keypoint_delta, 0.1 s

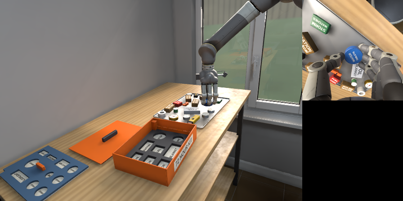R 286 414 1044, 0 100 2, -8 2 -100, 51, tips 0 -35 175, 30 31 177, 0 39 179, -30 31 177. Base. Camera 484, -3 35 94, 100 9 0

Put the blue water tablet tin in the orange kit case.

R463489464499500486503500515t500501500i500501500m500493499r500501500 B500500500
